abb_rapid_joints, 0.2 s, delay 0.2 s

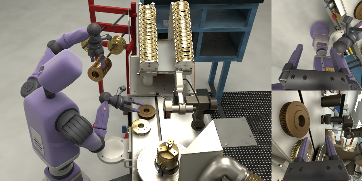R joints 25 -9 -30 107 -63 -94 -39, 427 -128 79, 66 -66 -36, 26 -26 93, 40. L joints 121 30 -79 80 109 -116 56, 378 113 262, 0 0 -100, 0 -100 0, 68. Torso joints 323. Camera -289 -805 1027, 54 53 -65, 70 -72 -1
T_ROB_R: MoveAbsJ [25.1,-9.0,-29.7,107.1,-63.3,-93.7,-39.3], vmax, fine, tool0;
T_ROB_R: g_MoveTo 40.1;
T_ROB_L: MoveAbsJ [120.6,30.4,-79.2,80.4,108.6,-115.6,56.3], vmax, fine, tool0;
T_ROB_L: g_MoveTo 68.0;
Set_torso [323.2];

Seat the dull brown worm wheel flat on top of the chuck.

T_ROB_R: MoveAbsJ [37.5,-13.3,-19.3,93.4,-53.0,-93.0,-42.6], vmax, fine, tool0;
T_ROB_L: MoveAbsJ [120.6,30.4,-79.2,80.5,108.7,-115.6,56.5], vmax, fine, tool0;
